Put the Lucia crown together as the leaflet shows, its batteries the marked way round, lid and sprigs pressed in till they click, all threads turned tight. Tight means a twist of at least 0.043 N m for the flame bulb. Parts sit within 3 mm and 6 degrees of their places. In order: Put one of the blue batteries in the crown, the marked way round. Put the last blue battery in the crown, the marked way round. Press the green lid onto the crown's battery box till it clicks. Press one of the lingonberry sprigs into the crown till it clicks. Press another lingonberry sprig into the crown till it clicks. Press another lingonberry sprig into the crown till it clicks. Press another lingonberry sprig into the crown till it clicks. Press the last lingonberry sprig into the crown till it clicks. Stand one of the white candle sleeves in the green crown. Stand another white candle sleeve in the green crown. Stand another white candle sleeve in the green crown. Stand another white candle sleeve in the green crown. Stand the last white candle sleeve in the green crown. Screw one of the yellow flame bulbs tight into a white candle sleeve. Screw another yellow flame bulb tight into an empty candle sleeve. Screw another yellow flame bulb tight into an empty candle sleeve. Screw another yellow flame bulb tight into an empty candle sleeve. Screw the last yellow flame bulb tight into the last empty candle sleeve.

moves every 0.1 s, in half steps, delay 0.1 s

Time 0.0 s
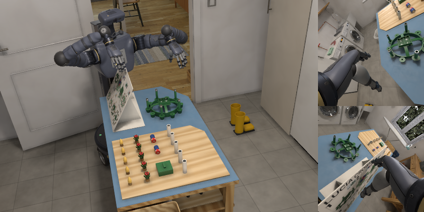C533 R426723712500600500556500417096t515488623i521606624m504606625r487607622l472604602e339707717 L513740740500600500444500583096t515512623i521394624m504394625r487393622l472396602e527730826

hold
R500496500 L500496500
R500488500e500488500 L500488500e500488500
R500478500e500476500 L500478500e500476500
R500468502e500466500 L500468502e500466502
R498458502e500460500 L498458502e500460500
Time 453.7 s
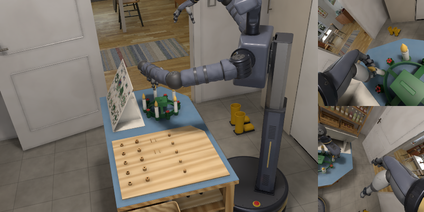C533 R530674750500600500407500536096t515488623i521606624m504606625r487607622l472604602e604657796 L477763711500600500470500405013t516468624i524440625m506440625r490457556l478458551e509707623

Lt500505500i500493500m500494500r500501501l500500501
Lt500505500i500494500m501494500r500502504l500501504
Lr500501503l500501503
Lt499502500m500498501r500501506l501502505
Lm500499501l501500503
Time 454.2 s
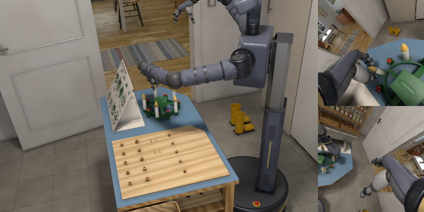C533 R530674750500600500407500536096t515488623i521606624m504606625r487607622l472604602e604657796 L477763711500600500470500405026t516474624i524433625m506433625r490458560l478460554e509707623

L500500500498492500500r500500504l500500503
L500500500494470501500r500500502l500500502
L500498502492446502500r500500502
L500496502490432500500l501500501
L500496502487426499500l501500501
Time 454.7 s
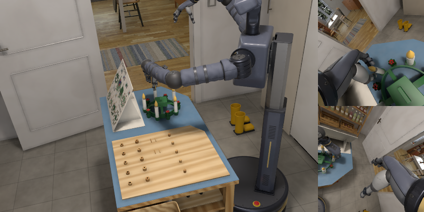C533 R530674750500600500407500536096t515488623i521606624m504606625r487607622l472604602e604657796 L477763711500600494505494400027t515474624i524433625m506432625r490459565l478460558e508702619

L500498502487422497500r500501501
L498500502487418495500
Re500500500 L498498502488414492500r500501501l500501501e500478527
L498498500488406490500
L496498499489400488500
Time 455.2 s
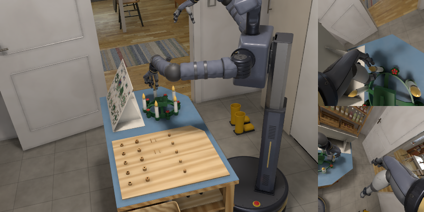C533 R530674750500600500407500536096t515488623i521606624m504606625r487607622l472604602e604657796 L477763711515598487573481434027t515474624i524433625m506432625r490460566l478461559e508695624

L496498499493398485500
L498498498495398485500
L497500497496400482500e506496546
L499500496500400482500
L501498494504398483500
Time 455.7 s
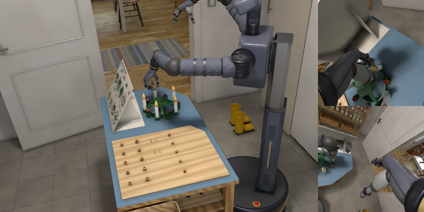C533 R530674750500600500407500536096t515488623i521606624m504606625r487607622l472604602e604657796 L476763711532594505594467511027t515474624i524433625m506432625r490460566l478461559e509694634

L503500493505406485500
L501500496506430489500e503502512
L502500498505456493500
L500498498502480498500
hold
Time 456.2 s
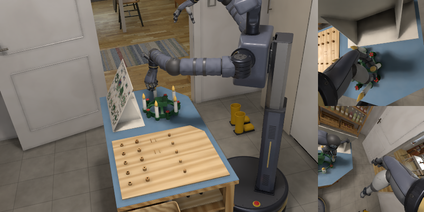C533 R530674750500600500407500536096t515488623i521606624m504606625r487607622l472604602e604657796 L476762711531590531564457564027t515474624i524433625m506432625r490460566l478461559e510695638

L500500500500500500500
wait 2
Lt500495500i500505500m500505500
hold
Lt500495500m500505500
Lt500496500i500505500m500506500
Lt500496500i500505500m500505500
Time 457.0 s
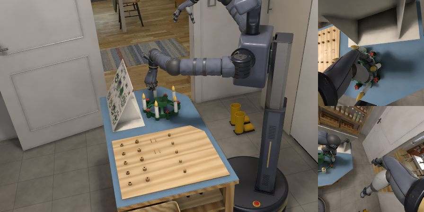C533 R530674750500600500407500536096t515488623i521606624m504606625r487607622l472604602e604657796 L476762711531590531564457564018t515470624i524437625m506437626r490460566l478461559e510695638

Lt500498500i499503500m500506500
Lt500496499i499501499m500502499
Lt501491497i499503498m500503497r500499498l501499498
L502500502t501486495i499505498m500505496r500500497
Lt501487496m500506497l501499497
L500500500500506500500i499506498m500508497r500500497
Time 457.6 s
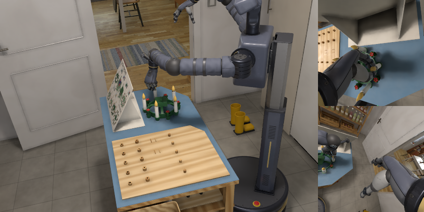C533 R530674750500600500407500536096t515488623i521606624m504606625r487607622l472604602e604657796 L477762711531590531564457564013t515467624i524440625m506439625r490460564l479460558e510695638

L498500500500528500500r500500497l500500498
L497500503500554500500l500500498
L497500507500584500500r500500497l500500498
L498500509500604500500
L498498509500610500500r500499497l500499498e500500492
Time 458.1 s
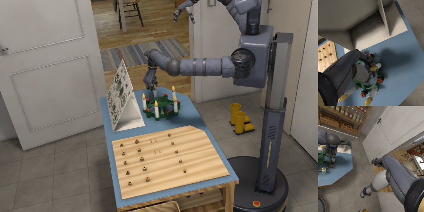C533 R530673750500600500407500536096t515488623i521606624m504606625r487607622l472604602e604657796 L476762711541590512586457526013t515467624i524440625m507439626r490460560l479460554e509696637

L500498508500612500500e500500498
L502500508500612500500e500506502
L506498507500612500500i499505499r500499498l500499498e501510504
L507498505502612500500e501512506
L507500505502612498500
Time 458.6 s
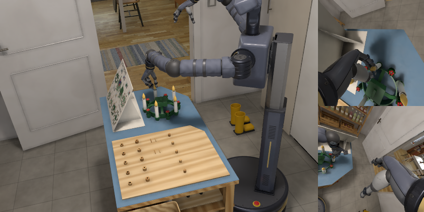C533 R530674750500600500407500536096t515488623i521606624m504606625r487607622l472604602e604657796 L476762712531590470565457438013t515467624i524440625m507439626r490459557l478458552e510698638

L509500502500612500500m499508496r500499499
L509500502500614500500
L508500500500614500500e505506523
L508500498500612500500e505502523
L507500494500612500500e506502517
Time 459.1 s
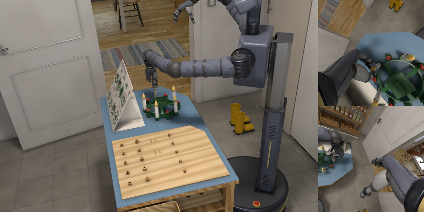C533 R530674750500600500407500536096t515488623i521606624m504606625r487607622l472604602e604657796 L477762712494590457487457411013t515467624i524440625m506440626r490458556l478458551e511701642

L507500494500612500500e506502517
L507500492498612500500e507500513
L504500491498612500500e504496511
L502500491500614500500
L500498492500614500500
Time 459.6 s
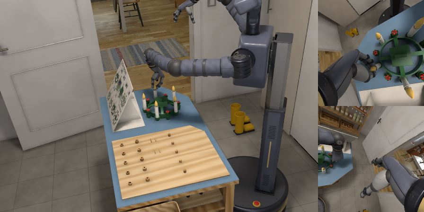C533 R530674750500600500407500536096t515488623i521606624m504606625r487607622l472604602e604657796 L477763711459590484416456467013t515467624i524440625m506439626r490458556l478458551e512701646

L498500490500612500500
L498500492498604500500e500492498
L499498494498584500500e498486498
L497500497500558500500t500492498i499504499m500505498
L498498498500528500500t500498500i500501500m500501500
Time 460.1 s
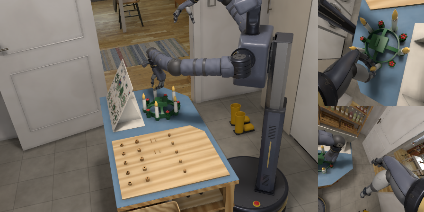C533 R530674750500600500407500536096t515488623i521606624m504606625r487607622l472604602e604657796 L477763711465590526428456554013t515467624i524440625m506440626r490458556l478458551e512699645

L500498500t500501500i500499500m500499500
Lt500502500i500498500m500498500
L500500500500500500500t500504500i500496500m500496500
Lt500505500i500494500m500494500r500500501l500500501
Lr500500503l501502503
